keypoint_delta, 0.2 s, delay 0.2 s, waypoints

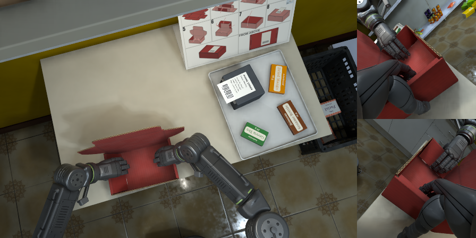R -24 1031 67, 11 99 3, -98 11 -19, 81, tips 13 -10 103, 18 89 104, 3 90 105, -11 90 103, -23 86 87. L -216 1028 23, 0 100 0, -96 0 -27, 48, tips 13 -9 104, 17 -70 106, 3 -70 105, -10 -70 102, -23 -72 91. Base. Camera 1052, 0 98 21, 100 0 0

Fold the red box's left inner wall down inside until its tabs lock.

R498507500499499500508501501t500500500i500500500m500504500r500500500l500500500 L498502500510500503489500497t500491500i500504500m500501500r500505500l500505500 B500500500
